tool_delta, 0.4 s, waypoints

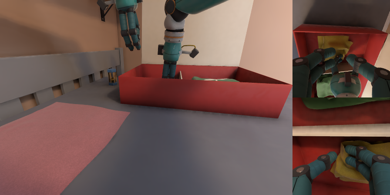R 82 129 477, -2 97 23, -22 22 -95, 14, tips 0 -16 145, 12 15 146, -12 15 146. L -34 -6 446, 17 96 20, 17 -23 96, 20, tips 0 19 145, 12 -18 146, -12 -18 146. Base. Head 8 22. Camera 965, 0 37 93, 100 0 0

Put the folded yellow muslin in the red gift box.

R501488503511499500501t500500500i500500500m500500500 L500500500500500500499t500500500i500500500m500501500 B500500500 E502499
